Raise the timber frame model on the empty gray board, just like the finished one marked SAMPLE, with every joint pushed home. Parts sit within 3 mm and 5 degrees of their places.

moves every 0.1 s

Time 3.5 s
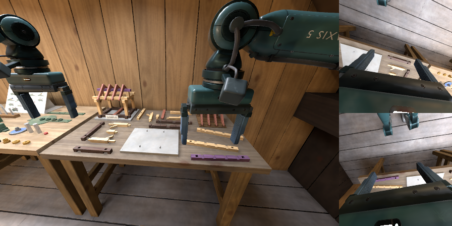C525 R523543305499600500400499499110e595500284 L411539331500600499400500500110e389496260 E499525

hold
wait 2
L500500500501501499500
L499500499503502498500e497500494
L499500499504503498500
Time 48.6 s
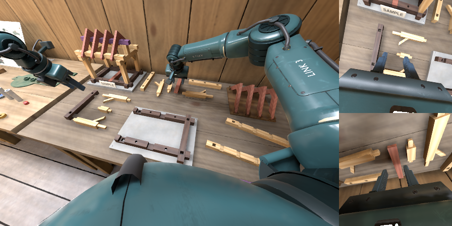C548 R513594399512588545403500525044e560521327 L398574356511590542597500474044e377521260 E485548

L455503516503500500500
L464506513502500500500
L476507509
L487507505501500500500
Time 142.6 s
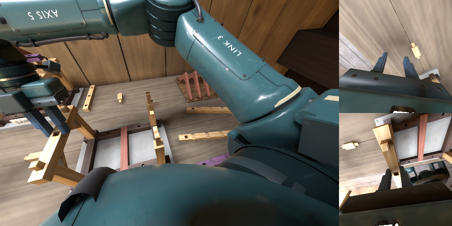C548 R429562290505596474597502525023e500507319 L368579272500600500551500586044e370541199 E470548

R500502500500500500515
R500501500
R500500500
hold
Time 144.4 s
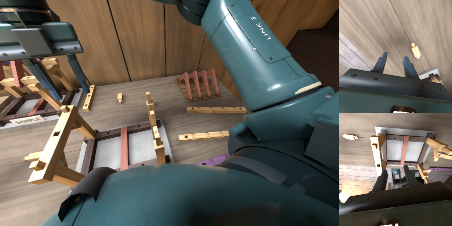C548 R446541305504598480583508555044e516499325 L368579272500600500551500586044e370541199 E470548

R542503531502481504500
R541505530502482503500
R541508530502482503500
R540510530503481503500
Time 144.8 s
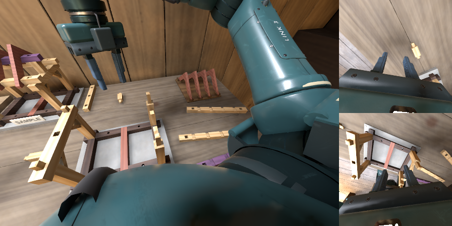C548 R462543317503599484567510574044e535502333 L368579272500600500551500586044e370541199 E470548

R540511530503481503500
R540513530502481502500
R541515530502481502500
R539516529503482502500
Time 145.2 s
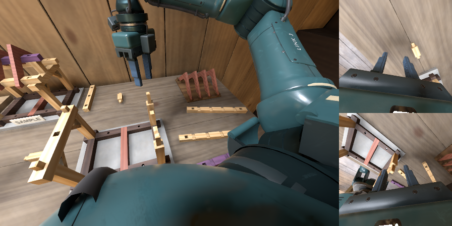C548 R482550331502599489539509592044e553510337 L368579272500600500551500586044e370541199 E470548

R538518528503482502500e539515500
R538520527502481502500
R538522527502481502500
R537525527503481501500
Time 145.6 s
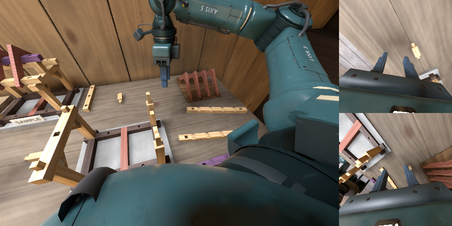C548 R498559344501600493512506599044e570518336 L368579272500600500551500586044e370541199 E470548

R534528526503481501500
R532530524503481501500
R527533520503482501500
R520534514503484500500
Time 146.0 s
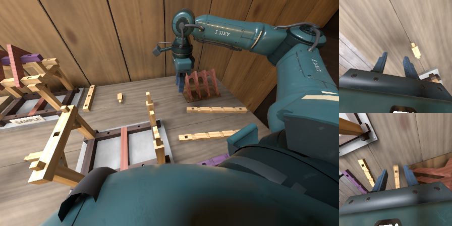C548 R511573353500600498485502599044e582526333 L368579272500600500551500586044e370541199 E470548

R511526508502489500500
R504516503501493500500
R501507501
hold
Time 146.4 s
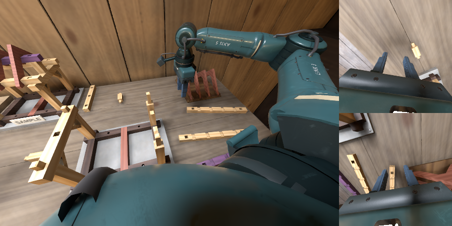C548 R513579355500600500476500597044e585529332 L368579272500600500551500586044e370541199 E470548

hold
R500500500
hold
B500501494
B499502484
B498503472
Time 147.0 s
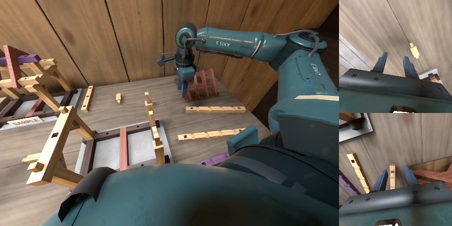C548 R513579355501600500476500597044e585530332 L368579272500600500551500586044e371541199 E470548

B497504461
B496505451
B495506442
B495507435
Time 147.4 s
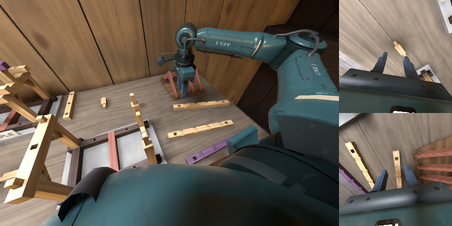C548 R513579355500600500476500597044e585530332 L368579272500600500551500586044e370541199 E470548

B495508429
B494508425
B494508423
B494509422
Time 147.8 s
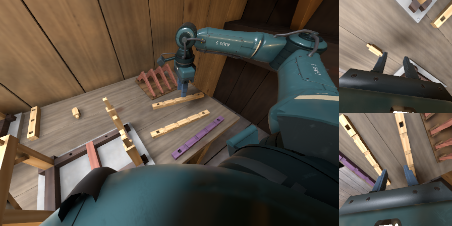C548 R513579355500600500476500597044e585530332 L368579272500600500551500586044e370541199 E470548

B495509423
B495508426
B495507430
B495507437
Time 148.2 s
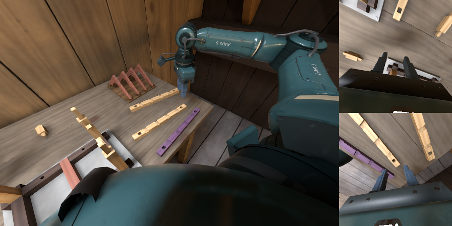C548 R513579355500600500476500597044e588530329 L368579272500600500551500586044e370541202 E470548

B496506445
B496505454
B497504464
B498502475
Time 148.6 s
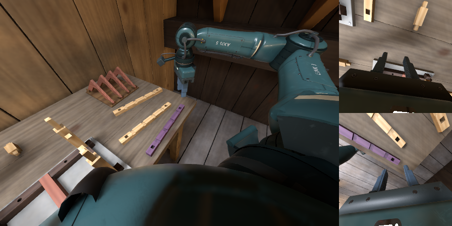C548 R513579355500600500476500597044e585530332 L368579272500600500551500586044e370541199 E470548

B499501487
hold
hold
hold
